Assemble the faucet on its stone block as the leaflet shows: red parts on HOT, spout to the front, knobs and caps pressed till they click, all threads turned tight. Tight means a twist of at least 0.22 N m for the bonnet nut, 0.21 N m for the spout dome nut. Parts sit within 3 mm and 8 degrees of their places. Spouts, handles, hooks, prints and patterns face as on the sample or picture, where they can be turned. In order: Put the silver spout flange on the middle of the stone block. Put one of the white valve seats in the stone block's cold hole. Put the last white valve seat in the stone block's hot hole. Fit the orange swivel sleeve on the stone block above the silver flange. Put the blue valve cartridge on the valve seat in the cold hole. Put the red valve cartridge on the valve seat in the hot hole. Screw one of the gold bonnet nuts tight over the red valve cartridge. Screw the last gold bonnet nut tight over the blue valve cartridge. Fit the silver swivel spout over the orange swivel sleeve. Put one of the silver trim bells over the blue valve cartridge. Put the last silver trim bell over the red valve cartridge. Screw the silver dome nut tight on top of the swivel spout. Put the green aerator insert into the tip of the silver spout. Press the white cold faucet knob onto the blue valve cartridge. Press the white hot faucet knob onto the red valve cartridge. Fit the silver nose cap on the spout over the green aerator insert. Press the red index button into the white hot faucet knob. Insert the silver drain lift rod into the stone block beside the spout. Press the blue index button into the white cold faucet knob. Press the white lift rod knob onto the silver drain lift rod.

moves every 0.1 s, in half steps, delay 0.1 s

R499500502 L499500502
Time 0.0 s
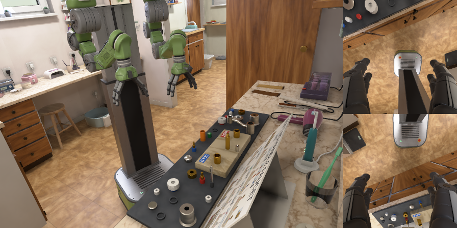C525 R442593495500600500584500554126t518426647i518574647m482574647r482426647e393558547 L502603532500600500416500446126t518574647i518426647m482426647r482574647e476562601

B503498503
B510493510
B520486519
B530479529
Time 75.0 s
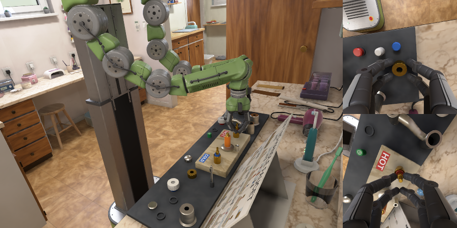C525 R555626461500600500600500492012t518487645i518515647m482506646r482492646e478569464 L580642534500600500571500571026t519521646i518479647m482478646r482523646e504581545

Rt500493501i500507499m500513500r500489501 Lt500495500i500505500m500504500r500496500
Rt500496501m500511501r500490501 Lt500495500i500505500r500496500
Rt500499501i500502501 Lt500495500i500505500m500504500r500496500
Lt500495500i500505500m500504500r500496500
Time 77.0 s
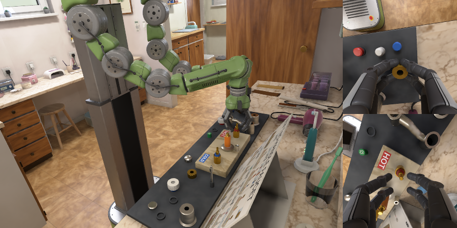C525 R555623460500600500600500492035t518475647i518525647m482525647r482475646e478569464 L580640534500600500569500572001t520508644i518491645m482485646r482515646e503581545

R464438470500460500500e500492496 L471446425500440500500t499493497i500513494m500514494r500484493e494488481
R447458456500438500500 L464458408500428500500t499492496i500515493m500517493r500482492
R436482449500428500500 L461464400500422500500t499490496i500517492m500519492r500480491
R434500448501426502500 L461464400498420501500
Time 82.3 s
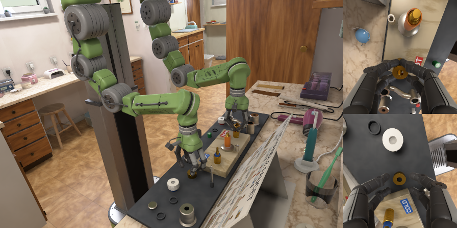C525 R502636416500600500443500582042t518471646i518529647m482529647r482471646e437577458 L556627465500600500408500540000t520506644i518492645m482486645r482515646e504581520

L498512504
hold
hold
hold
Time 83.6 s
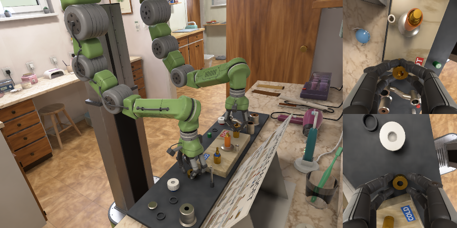C525 R502642416500600500443500582025t518480646i518521647m482522647r482479646e437579457 L556627465500600499408500540000t520505644i518492644m482487645r482515646e504581520

Rt500504500i500494500m500495500r500505500
R500500500t500505500i500494500m500495500r500505500
Rt500505500i500494500m500495500r500505500
Rt500502499i500495498m500496498r500504498
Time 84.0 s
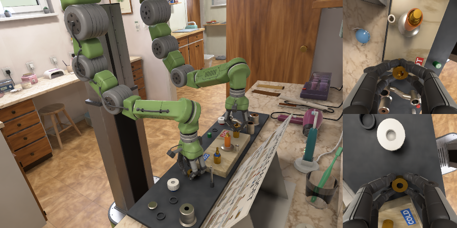C525 R502643416500600500443500582014t518485647i518515647m482516647r482484647e437579457 L556627465500600499408500540000t520505644i518492644m482487645r482515646e504581520

Rt500507497i500487494m500488495r500511495
Rt500512494i500480490m500481491r500519491
Rt500513494i500480490m500480491r500520491
Ri500482491m500482492
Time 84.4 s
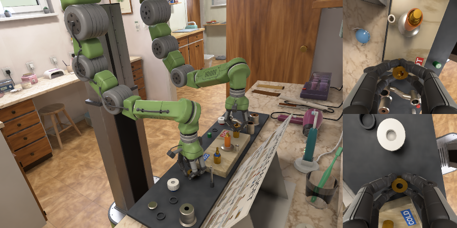C525 R502643416500600500443500582008t518487646i518511646m482513645r482486646e437579457 L556627465500600499408500540000t520505644i518492644m482487645r482515646e504581520

hold
R499498503m500484493
hold
R499496503
R500486500
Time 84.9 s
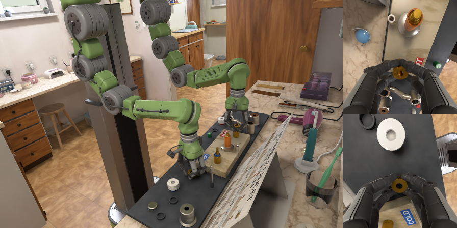C525 R502643416500600500443500582007t519488645i518511645m482512645r482486645e437579457 L556627465500600499408500540000t520505644i518492644m482487645r482515646e504581520

R501472502500494500500
R506448503500478500500
R515430505500458500500
R522430506500440500500
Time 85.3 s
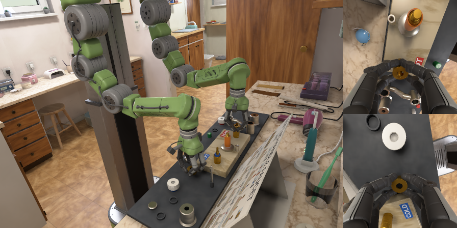C525 R503637416500600500438500578007t519488645i518511645m482512645r482486645e437578457 L556627465500600499408500540000t520505644i518492644m482487645r482515646e504581520

R524444509501426502500
R527458510500420500500
R527466510500420500500
R527470510500420500500
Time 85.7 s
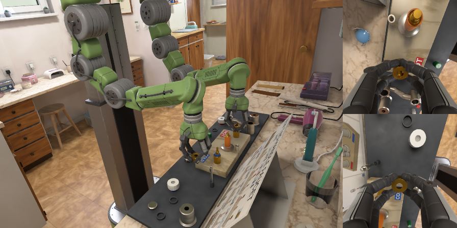C525 R508625418500600500408500539007t519488645i518511645m482512645r482486645e441572456 L556627465500600499408500540000t520505644i518492644m482487645r482515646e504581520

R527474510500420500500
R527478510500420500500
R527480510500420500500
R527482510500420500500
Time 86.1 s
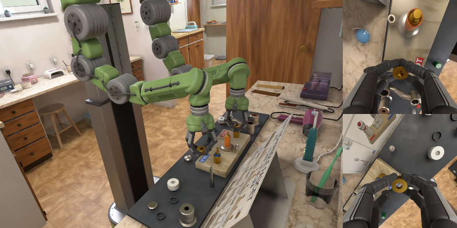C525 R513620420500600500401500483007t519488645i518511645m482512645r482486645e446567455 L556627465500600499408500540000t520505644i518492644m482487645r482515646e504581520

R527482510499420498500
R527482510499420498500
R527482510500420500500
R527482510500422500500i501483492m501484493r501519491
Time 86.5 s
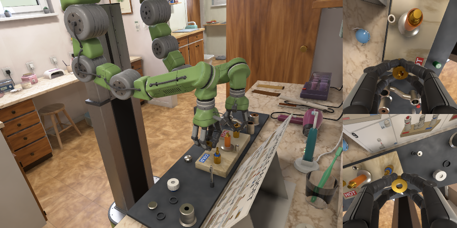C525 R519617421500600500427500432007t519488645i518511645m482512645r482486645e450563454 L556627465500600499408500540000t520505644i518492644m482487645r482515646e504581520

R527482510500422500500
R524486509500424500500
R523492508502430499500
R516506507502450499500
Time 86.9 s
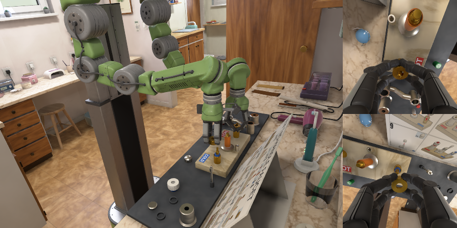C525 R524613423500600500475499403007t519488645i518511645m482512645r482487645e454559454 L556627465500600499408500540000t520505644i518493644m482487645r482516646e504581520

R509514504499470498500
R502512503i501483492m501484493r501519491
R501502502500496500500i501483492m501484493r501519491
Ri501483492m501484493r501519491
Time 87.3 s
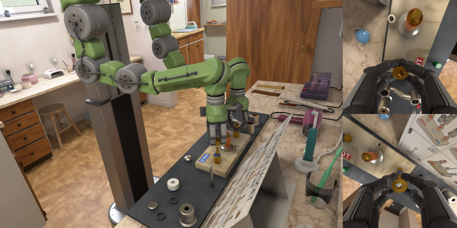C525 R527615424500600500501500400007t519488645i518511645m482512645r482487645e455558453 L556627465500600499408500540000t520505644i518492644m482487645r482515646e504581520

Ri501483492m501484493r501519491
R498500501i501483492m501484493r501519491
Ri502483492m502484493r501519491
Ri502483492m502484493r502519491
Ri502483492m502484493r502519491
Ri502483492m502484493r502519491
Ri502483492m502484493r502519491
Ri502483492m502484493r502519491
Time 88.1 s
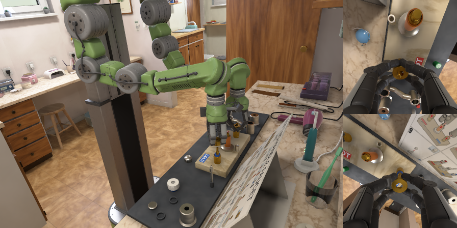C525 R527615424500600500501500400007t519488645i518511645m482512645r482487645e456558453 L556627465500600499408500540000t520505644i518492644m482487645r482515646e504581520

Rt499512494i502483492m502484493r502519491
R503502501i502483492m502484493r502519491
R503506498i502483492m502484493r502519491
R502512499i502483492m502484493r502519491
R500516500i502483492m502484493r502519491
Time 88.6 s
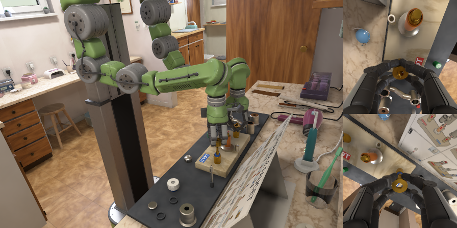C525 R527616424500600500501500400006t519489645i518511645m482512645r482487645e456558453 L556627465500600499408500540000t520505644i518492644m482487645r482516646e504581520

R501522502i502483492m502484493r502519491
R499528503i502483492m502484493r502519491
R499530503i502483492m502484493r502519491
R498528501i502483492m502484493r502519491
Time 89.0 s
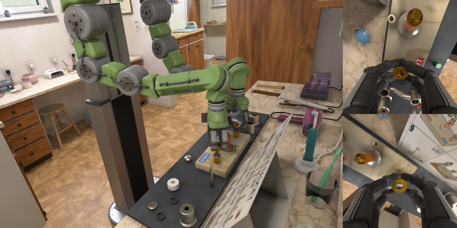C525 R527622424500600500501500400006t519489645i518511645m482512645r482487645e456560453 L556627465500600499408500540000t520505644i518492644m482487645r482516646e504581520

R500522500i502483492m502484493r502519491
R500518500t498511495i502483492m502484493r502519491
R500514500i502483492m502484493r502519491
R498512501i502483492m502484493r502519491
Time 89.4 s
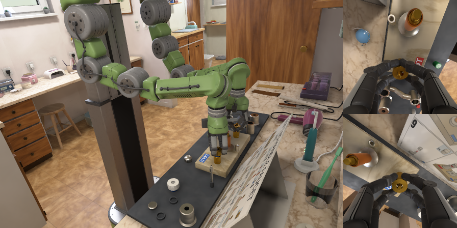C525 R527627424500600500501500400006t519488645i518511645m482512645r482487645e456562453 L556627465500600499408500540000t520505644i518492644m482487645r482515646e504581520

R499510503i502483493m502484493r502519492
R499508503i502483493m502484493r502519492
Ri502483492m502483493r502519492
R500502500i502483492m502483492r502519491
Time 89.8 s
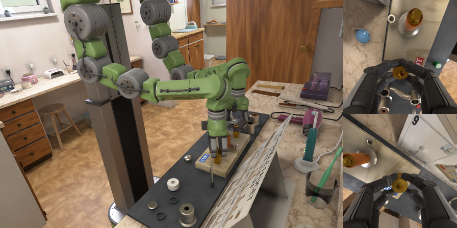C525 R527628424500600500501500400006t518488645i518511646m482512645r482487645e456563453 L556627465500600499408500540000t520505644i518492644m482487645r482515646e504581520

Ri502483492m502483492r502519491
Ri502483492m502483492r502519491
R500502500500502500500i502483492m502483493r502519491 L498510504503504501500
R500502500500518500500i503483492m503483493r502519491 L498510504503518501500
R500502500500538500500i503483492m503483493r502519491 L498512504500538500500
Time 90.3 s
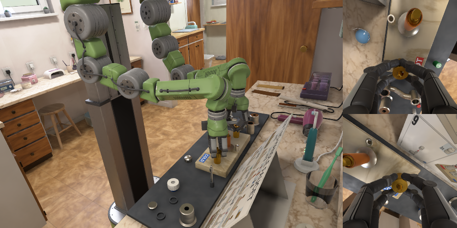C525 R527629424500600500499500400006t518488645i518511646m482512645r482487645e456563453 L556627465500600500409500542000t520505644i518492644m482487645r482516646e504581520

R500502500500566500500i503483492m503483492r502519491 L499512505500566500500
R498504501499590498500i503483492m503483492r503519491 L497510506503590501500
R497504499499606498500i503483492m503483492r503519491 L499504505502606499500
R497504499500614500500i503483493m503483493r503519492 L499504505500614500500
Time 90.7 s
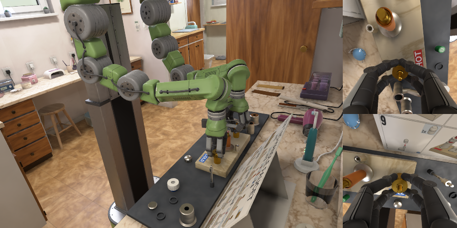C525 R527629424500600500450500414006t518488645i518510645m482512645r482487645e456565453 L555629465500600500442500581000t520504644i518492645m482487645r482515646e504581521

R497506499500618500500i503483493m503483493r503519492 L501504506500618500500
R496506500498618501500i503483492m503483493r503519491 L501504506500618500500
R496506500500618500500i503483492m503483492r503519491 L500504504502618499500
R497508502501620502500i503484492m503483493r503519491 L502506503502620499500
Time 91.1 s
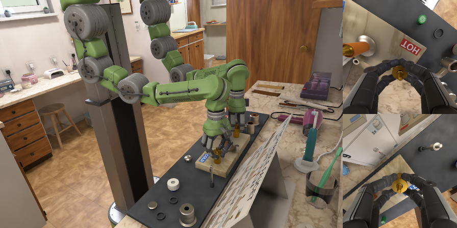C525 R527629424500600500402500478006t518488645i518510646m482512645r482487645e456568453 L555629465500600499521501598000t520504644i518492645m482487645r482515645e503580521

R497508502501620502500i503483492m503483493r503519491 L502506503503618501500
R495508503501618502500i503484493m503483493r503519492e500508500 L502506503501618502500e505496497
R496508505500618500500i503484493m503483493r503519492 L502506503500618500500
R496508505501620502500i503484493m503483493r503519492 L501506502500620500500
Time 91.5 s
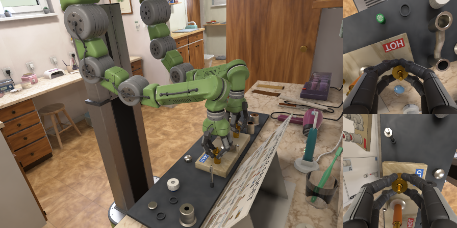C525 R527629424501600500419501559006t518488645i518510645m482512645r482487645e456570453 L555629465500600500587500550000t520504644i518492645m482487645r482515645e504579521

R496508505501618502500i503484493m503483493r503519492 L501506502502618499500
R498508504501618502500i503484493m503484493r503519491 L501506502502618499500
R499508505501620502500i503484493m503484493r503519491 L500506500502620499500
R499508505501618502500i503484493m503484493r503519491 L500506500500620500500
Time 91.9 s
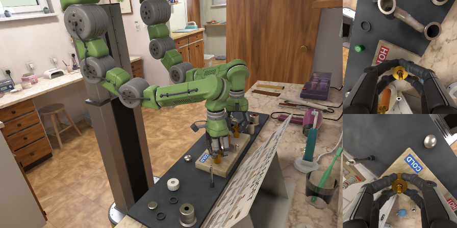C525 R527629424501600500490501600006t518488645i518510645m482512645r482487645e456573453 L555629465501600499595499468000t520504644i518492645m482487645r482515645e503578521

R499508505503618501500i503484493m503484493r503519491 L500504500501620502500
R499508505503618501500i503484493m503484493r503519491 L498504501502618499500
R500506504503620501500i503484493m503484493r503519491 L497506499502618499500
R500506504500620500500i503484493m503484493r503519491 L497504499500620500500
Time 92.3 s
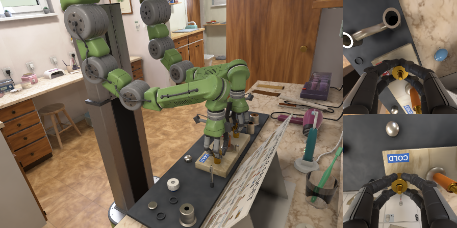C525 R527629424500600500568500574006t518488645i518510645m482512645r482487645e456575453 L556629465500600499539499408000t520504644i518492645m482487645r482515645e503576521

R500506504500618500500i503484493m503484493r503519491 L497504502500620500500
R500506504500618500500i503485493m503484493r503519491 L497504502500620500500
R499506503503618501500i503485493m503484493r503520491 L496504500502618499500
R501506502502618499500i503485493m503484493r503520491 L497504502502618499500
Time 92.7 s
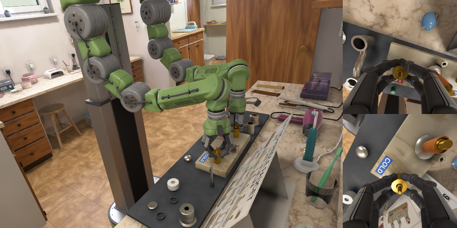C525 R527629424500600499600500498006t518488645i518510645m482512645r482486645e456577453 L556629465500600500457500410000t520504644i518492645m482487645r482515645e503574521

R501506502500612500500i503485493m503484493r503519491 L495504503500612500500
R499506503500602500500i503485493m503484493r503520491 L495504503500602500500
R501506502500582500500i503485493m503484493r503519491 L495504503500582500500
R501506502500558500500i503485493m503484493r503519491 L496504505500558500500
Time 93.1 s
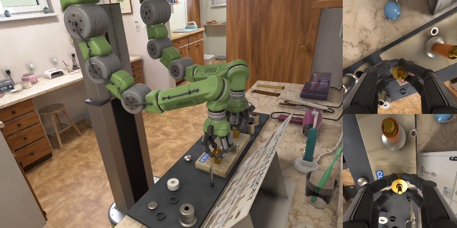C525 R527629424500600500571500430006t518488645i518510645m482512645r482487645e457578453 L556629465500600500407500463000t520504644i518492645m482487645r482515645e503572521

R499506503500530500500i503485493m503484493r503520491 L496504505501532502500
Ri503485493m503484493r503520491
Ri503485493m503484493r503519491
Ri503485493m503484493r503520491 L496504505500500500500
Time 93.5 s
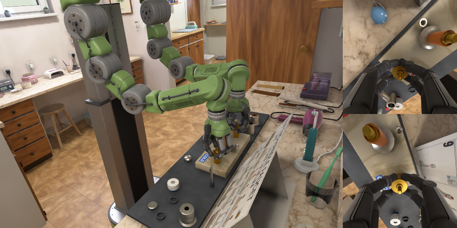C525 R527629424500600499557499418006t518488645i518510645m482512645r482487645e457579453 L556629465500600500402500482000t520504644i518492645m482487645r482515645e503571521

Rt499509496i502489495m502488495r502515494 Lt499494496m500516493r500481492
R501500502t500503499i501496499m501496499r501505499 L496498505t499500499i500509495m500510496r500487495
R501494502t500499500i500501500m500501500r500499500 L496494505t499510502i500497500m500499500r500498499
Rt500499500i500501500m500501500r500499500 Lt498517503i500488502m500492502r500506501
R499496503500498500500t500499500i500502500m500502500r500499500 L497494506500496500500t499517503i500487502m500491502r500507501
R498496504500484500500t500498500i500502500m500502500r500499500 L500496507500482500500t498512501i500488501m500491501r500507501
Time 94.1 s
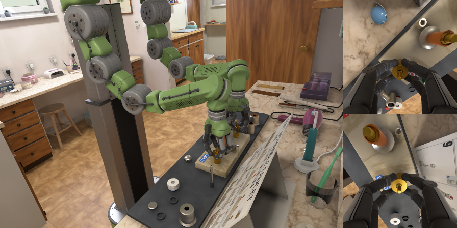C525 R528629424500600500557500418010t519486646i518511646m482513646r482484646e457579453 L556629465500600500402500482010t520513645i518487646m482484646r482516646e503571521

R497496502500462500500t500495500i500507500m500506500r500495500 L501498506500460500500t499504500m500496500r500504500
R497498502500434500500t499493500i500509500m500507500r500494500 L501500502500432500500t499500500i500499500m500499500r500501500
R498500501500412500500i500509500m500507500r500494500 L500500500500408500500m500501500
R498500501500396500500t500497501i500505501m500503501r500498501 L500498500499392498500
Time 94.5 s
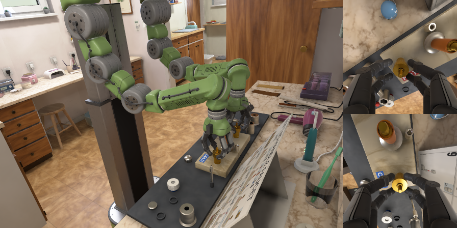C525 R527628424500600500576500435021t519481646i518518646m482519646r482480646e457578453 L556629466500600500410500456031t518523646i518476647m482477647r482522646e503571522

R498500501500390500500i500501501 L497498502500384500500t500499500
R497498502500386500500e499484498 L497498502500380500500e503508498
R498498501500384500500 L498498501500380500500
R498498501500384500500 L498500501500380500500
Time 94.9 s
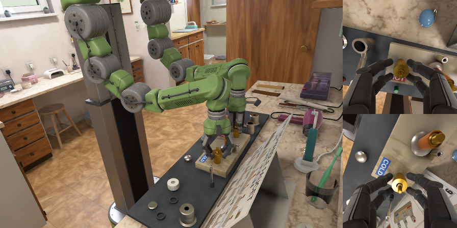C525 R527628424500600500600500507028t519478647i518522647m482522647r482478647e456577453 L556628466500600500470500405029t518522647i518478647m482478647r482522646e503574522

R498500501500384500500 L498500501500380500500
R498498501500384500500 L500498500500380500500
R498500501500384500500 L498500501500378500500
R498500501500386500500 L498498501500380500500
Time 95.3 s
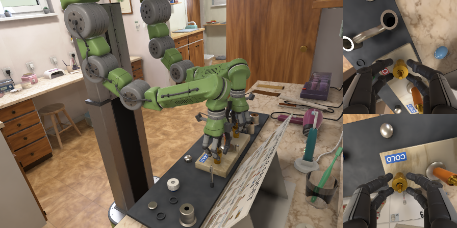C525 R527628424500600500561500579028t519478647i518522647m482522647r482478647e456574453 L556628466500600500553500415028t518522647i518478647m482478647r482522646e503575521

R498498501500384500500 L497498502500380500500
R498498501500384500500 L498498501500380500500
R498498501500384500500 L498500501500378500500
R498498501500384500500 L498500501500378500500
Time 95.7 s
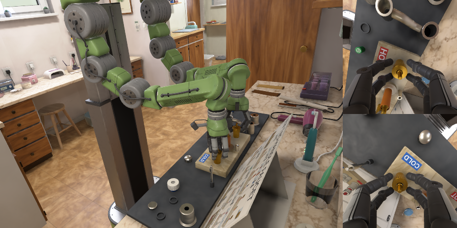C525 R527628424500600500483500599028t519478647i518522647m482522647r482478647e456572453 L556628466500600500599500486028t518522647i518478647m482478647r482522646e503577522

R498498501500386500500 L498500501500380500500
R498500501500384500500 L500498500500380500500
R498500501500384500500 L498498501500380500500
R498498501499384498500 L498498501500378500500
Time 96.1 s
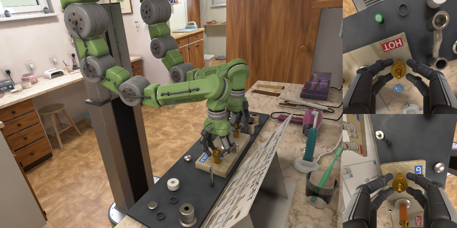C525 R527628424500600500416499554028t519478647i518522647m482522647r482478647e456570453 L556629466500600500575500566028t518522647i518478647m482478647r482522646e504579521

R498498501499386498500 L499498503500380500500
R497498502500384500500 L499500503500378500500
R498498501500384500500e503476498 L498498501500378500500e503504498
R498498501500384500500 L498498501498380501500
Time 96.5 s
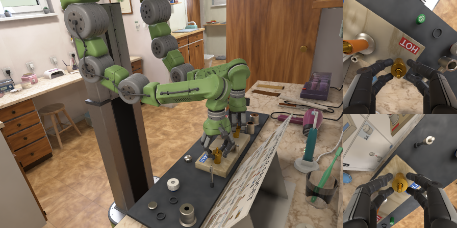C525 R527628424500600500403500474028t519478647i518522647m482522647r482478647e456568453 L556629466500600500497500600028t518522647i518478647m482478647r482522646e504580521

R498500501500384500500 L498498501498382501500
R498498501500384500500 L498498501500386500500
R498498501500386500500 L498500501500396500500
R498500501500390500500 L498498501500418500500
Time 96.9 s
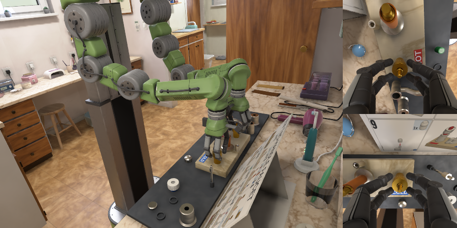C525 R527628424500600500454500411028t519478647i518522647m482522647r482478647e456564453 L556628466500600500423500564028t518522647i518478647m482478647r482522646e504581521

R498500501500400500500 L498498501500442500500
R498498501500422500500 L498498501500470500500
R498498501500446500500 L498500501500490500500
R498498501502472499500
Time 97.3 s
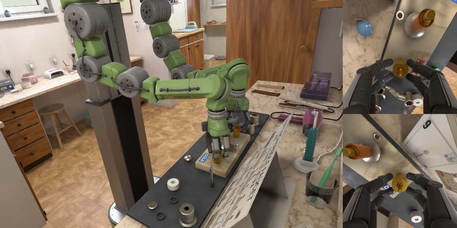C525 R527629424500600500523500403028t519478647i518522647m482522647r482478647e456562453 L556628465500600500403500524028t518522647i518478647m482478647r482522646e504581521

R498498501502490499500
hold
hold
R498500501t500503500i500496500m500497500r500504500 L498500504t500497500i500503500m500503500r500498500
R498502501t500509500i500491500m500491500r500509500 Lt500492500i500509500m500508500r500492500
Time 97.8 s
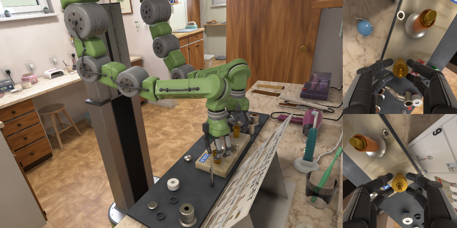C525 R527628424500600500535500406028t519478647i518522647m482522647r482478647e456561453 L556628465500600500403499524028t518522647i518478647m482478647r482522646e504581521

Rt500502499i500497499m500497499r500503499 L498500501t500494500i500506500m500506500r500494500
R499500503500502500500t500506498i500491497m500491497r500509497 L500500500499502498500t500497498i500505498m500505498r500495498
R498498501498518501500t500501500i500495500m500496500r500505500 L500500500499518498500t500494497i500509496m500508497r500493497
R498498501498538501500t500498501i500496501m500500501r500499501 L499498503500540500500t500495498i500506497m500505498r500495498
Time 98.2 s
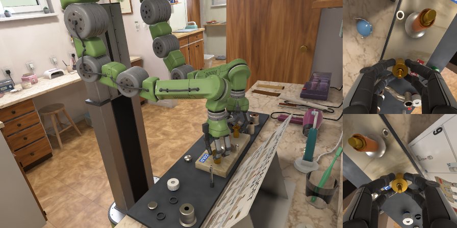C525 R527629424500600500534500406016t519483646i518516646m482516646r482484646e456561453 L556629465500600500403500525019t518518647i518483647m482484646r482516646e504581521

R498498501500566500500t500501499i500498499m500498499r500503499 L499498503500568500500t500494498i500507498m500505498r500495499
R499500503499588498500t500506497i500494496m500492496r500508496 L499498503500592500500t500493498i500508497m500505498r500494498
R498500504499604498500t500507497i500492495m500490496r500511495 L499498503500608500500t500493498i500510497m500506498r500493498
R499498503500610500500t500506498i500490496m500490496r500511495 L499498503500616500500t500492497i500512496m500508497r500492497
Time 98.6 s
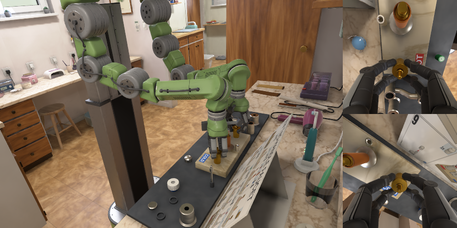C525 R527629424500600500492500400012t519485645i518512646m482514645r482485646e456563453 L556629465500600500423500564015t519516646i518485646m482488644r482513645e504581521

R498496501500616500500t500506498i500488495m500489496r500512495 L499498503500620500500t499492497i500514495m500509496r500491496
R498496501500616500500t500507498i500487495m500488495r500513495 L499498503500622500500i500515494m500510496r500491496
R499496503500616500500 L498496504500620500500
R499496503500616500500 L498496504499620498500r500492497
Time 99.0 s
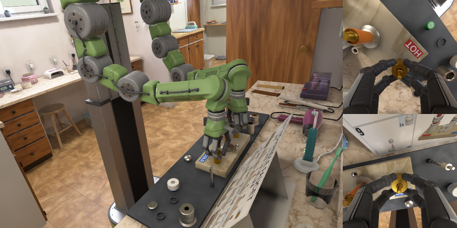C525 R527629424500600500422500438009t519487645i518511645m482512645r482487645e455566453 L556629465500600500498500600014t519514645i518485646m482489644r482511644e504580521

R499496503500616500500r500514494 L498496504499622498500
R498496501498616501500i500489495 L499496505500622500500
R500496500498616501500 L499498505502620499500
R500496500498616501500i500488494r500513494 L499496505502620499500
